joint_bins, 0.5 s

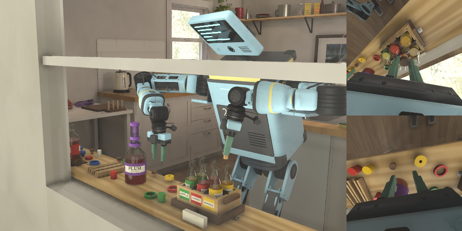R joints 120 67 -123 134 71 -68 66, 338 -292 107, 3 1 -100, -7 100 0, 44. L joints 117 46 -93 131 -95 78 -145, 389 133 236, 14 -16 -98, 78 62 1, 25. Torso joints 441. Base. Camera 1446 905 599, -70 -69 -18, -71 71 0

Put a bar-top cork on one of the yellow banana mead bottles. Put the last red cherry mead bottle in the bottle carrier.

109 142 126 113 118 140 119 102 128 128 128 128 128 128 128 44 128 128 128 128
